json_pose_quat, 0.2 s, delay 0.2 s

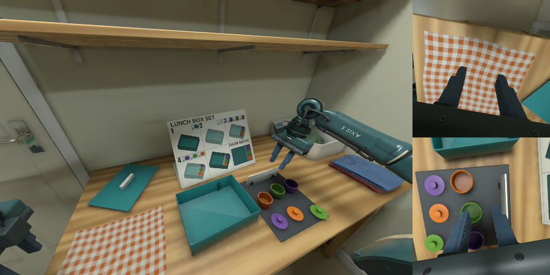R 431 -381 169, 2 26 -97, 97 24 9, 31. L 323 300 148, 1 0 -100, 100 5 1, 42. Base. Camera 117 -23 501, 84 -22 -49, -26 -97 0
{"right": {"position": [0.431, -0.381, 0.169], "rotation": [0.071, -0.605, -0.785, -0.112], "gripper": 0.031}, "left": {"position": [0.323, 0.300, 0.148], "rotation": [0.004, 0.688, 0.725, 0.003], "gripper": 0.042}, "base": [0.000, 0.000, 0.000]}

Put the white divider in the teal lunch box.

{"right": {"position": [0.461, -0.347, 0.184], "rotation": [0.054, -0.624, -0.777, -0.067]}}
